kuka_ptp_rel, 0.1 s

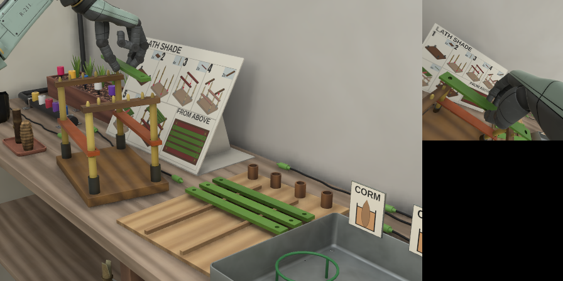R joints -17 40 87 -18 -87 21, 790 163 290, 11 -2 -99, 98 -17 11, 19, tips 20 36 148, 31 74 150, 8 74 150, -13 51 68. Torso joints 756. Base. Camera 109 -1100 585, 56 76 -33, 80 -60 -1

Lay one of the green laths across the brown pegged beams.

PTP_REL {A1 -0.01, A2 0.07, A3 -0.39, A4 -0.02, A5 0.29, A6 0.10}
GRIP(4.0)
